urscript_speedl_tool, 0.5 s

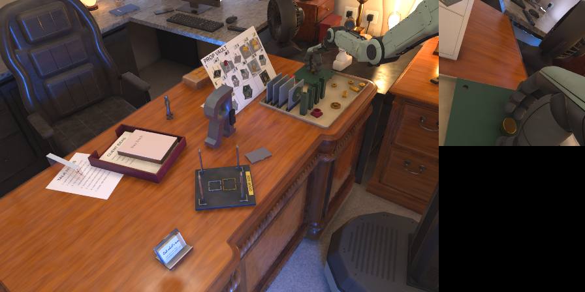R 412 926 1648, 0 100 0, -34 0 94, 40, tips 20 27 149, 31 86 150, 8 86 150, -13 48 79. Base. Camera 983, -5 65 76, 100 8 0

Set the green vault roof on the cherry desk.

speedl(in_tool([0.000, 0.000, 0.001, 0.00, 0.00, 0.00]), a=5)
rq_move(184)
set_thumb([0.000, 0.006, 0.001])
set_index([0.000, -0.009, 0.000])
set_middle([0.000, -0.010, 0.000])
set_ring([0.000, 0.000, 0.000])
set_base([0.000, 0.000, 0.000])
